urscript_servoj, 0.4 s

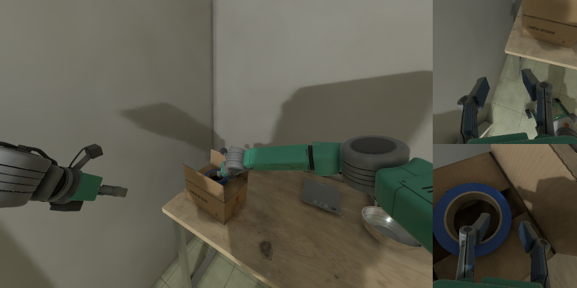R joints 94 17 69 74 59 51 71, 734 -113 1044, 66 5 -75, 8 -100 1, 46. L joints 154 36 25 136 -122 -34 -84, 488 247 1190, 66 -14 -73, -20 -98 1, 52. Torso joints 445. Base. Head -6 24. Camera 137 -7 1483, 91 -9 -41, -10 -100 0
servoj([1.6442, 0.3020, 1.1963, 1.2970, 1.0213, 0.8837, 1.2385]) # right
rq_move(153) # right
servoj([2.6918, 0.6268, 0.4302, 2.3679, -2.1333, -0.5979, -1.4636]) # left
rq_move(140) # left
set_torso([0.445])
set_base([0.000, 0.000, 0.0000])
set_head([-0.0985, 0.4220])

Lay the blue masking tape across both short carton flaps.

servoj([1.7828, 0.3630, 1.2334, 1.4406, 1.1155, 0.9925, 1.2222]) # right
set_base([0.000, 0.000, -0.0001])
